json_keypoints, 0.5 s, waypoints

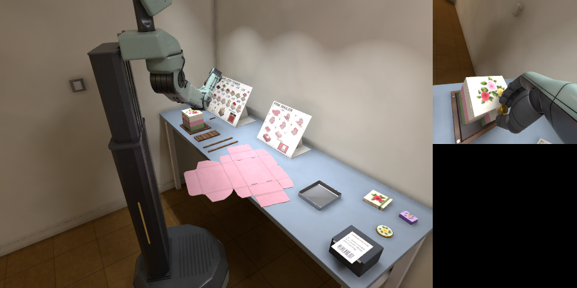R 238 661 146, 0 0 -100, -89 46 0, 27, tips 19 33 149, 31 79 150, 9 79 150, -13 49 80. Base. Camera 137 -1033 824, 10 86 -50, 99 -15 -5
{"arm": {"points": [237.8, 660.9, 266.3, 258.5, 650.4, 146.2, 216.9, 671.9, 146.3], "thumb": [19.3, 32.9, 148.7], "index": [30.6, 78.7, 150.3], "middle": [8.5, 79.0, 149.6], "ring": [-13.3, 48.6, 79.6]}, "base": [0.0, 0.0, 0.000]}

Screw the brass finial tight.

{"arm": {"points": [236.9, 661.2, 267.1, 255.6, 657.0, 147.1, 218.1, 665.6, 147.2], "thumb": [19.4, 36.2, 148.8], "index": [30.7, 74.0, 150.4], "middle": [7.6, 77.0, 149.7], "ring": [-13.3, 48.6, 79.7]}, "base": [0.1, 0.0, 0.000]}
